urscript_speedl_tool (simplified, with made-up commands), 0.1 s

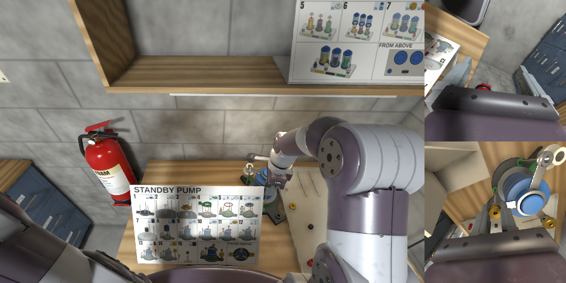R 206 583 367, -1 100 1, 17 0 98, 24. L -382 591 119, 1 100 0, -96 1 -28, 94. Base. Camera 769, 0 69 72, 100 0 0

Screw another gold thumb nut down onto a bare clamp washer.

right: speedl(in_tool([0.000, 0.000, 0.000, 0.02, -0.01, 2.09]), a=5)
right: rq_move(255)
left: speedl(in_tool([0.000, 0.000, 0.000, 0.00, 0.00, 0.00]), a=5)
left: rq_move(0)
set_base([0.000, 0.000, 0.00])
